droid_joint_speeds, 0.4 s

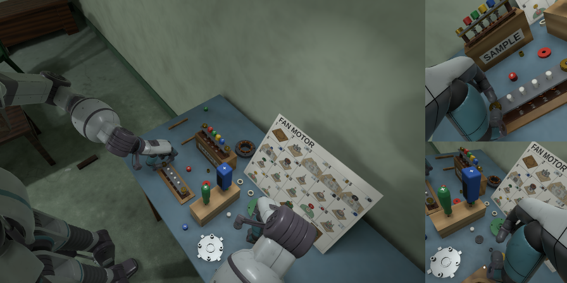R joints 22 43 0 109 69 -98 -12, 534 -360 201, -30 7 -95, 77 61 -20, 8, tips 24 38 133, 26 78 136, 9 54 92. L joints 38 45 -71 130 5 -87 79, 447 92 49, 1 1 -100, -100 -6 -1, 6, tips 26 -38 133, 27 -74 135, 9 -56 87. Torso joints 564. Base. Camera 286 -554 999, 32 53 -79, 84 -55 -2

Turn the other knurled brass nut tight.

[0.00, 0.00, 0.00, 0.00, 0.00, 0.00, 0.00, 0.94, 0.000, 0.000, 0.000, 0.000, 0.000, 0.000, 0.000, 0.000, 0.000, 0.00, 0.00, 0.00, 0.00, 0.00, 0.00, 0.00, 1.00, -0.013, -0.003, 0.000, 0.009, 0.003, 0.001, 0.000, 0.000, 0.000, 0.000, 0.000, 0.000, 0.000]
